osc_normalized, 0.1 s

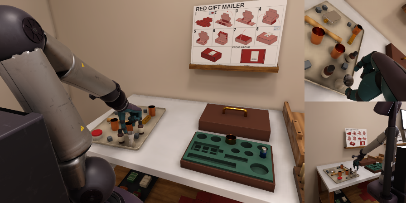R 411 114 100, 0 0 -100, 100 -2 0, 29, tips 15 16 124, 15 78 125, 6 43 74, -10 40 66, -22 39 60. Base. Camera -203 -313 521, 82 42 -39, 42 -90 -7

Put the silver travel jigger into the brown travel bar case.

[0.002, -0.003, -0.048, 0.000, 0.000, 0.000, 0.39, 0.000, 0.000, 0.000, 0.000, 0.000, 0.000, 0.000, 0.000, 0.000, 0.000, 0.000, 0.000, 0.000, 0.000, 0.000, 0.000, 0.000, 0.000]
